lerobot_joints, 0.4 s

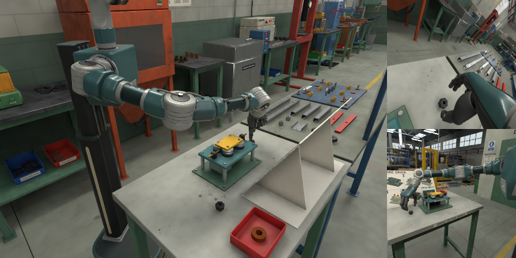R joints 78 13 -84 57 107 -60 -51, 627 89 61, -1 0 -100, 8 100 0, 57, tips 15 11 125, 24 83 125, 7 83 125, -10 40 66, -22 39 59. Torso joints 716. Base. Camera 585 -860 566, -20 86 -46, 98 21 -3
{"j1.pos": 77.6, "j2.pos": 13.0, "j3.pos": -84.5, "j4.pos": 56.8, "j5.pos": 106.6, "j6.pos": -59.8, "j7.pos": -50.6, "grip.pos": 59, "thumb_x.pos": 15.4, "thumb_y.pos": 11.1, "thumb_z.pos": 124.7, "index_x.pos": 23.7, "index_y.pos": 82.8, "index_z.pos": 125.4, "middle_x.pos": 6.7, "middle_y.pos": 82.5, "middle_z.pos": 125.3, "ring_x.pos": -9.7, "ring_y.pos": 40.3, "ring_z.pos": 66.1, "little_x.pos": -21.7, "little_y.pos": 39.5, "little_z.pos": 59.5, "t1.pos": 715.8, "forward.pos": 0.0, "left.pos": 0.0, "turn_left.pos": 0.0}

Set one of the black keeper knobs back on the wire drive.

{"j1.pos": 76.7, "j2.pos": 12.6, "j3.pos": -84.5, "j4.pos": 56.1, "j5.pos": 106.1, "j6.pos": -59.2, "j7.pos": -51.2, "grip.pos": 59, "thumb_x.pos": 15.5, "thumb_y.pos": 11.1, "thumb_z.pos": 124.8, "index_x.pos": 23.8, "index_y.pos": 83.2, "index_z.pos": 125.4, "middle_x.pos": 6.7, "middle_y.pos": 82.4, "middle_z.pos": 125.3, "ring_x.pos": -9.7, "ring_y.pos": 40.3, "ring_z.pos": 66.1, "little_x.pos": -21.5, "little_y.pos": 39.5, "little_z.pos": 59.5, "t1.pos": 715.8, "forward.pos": 0.1, "left.pos": 0.0, "turn_left.pos": 0.0}
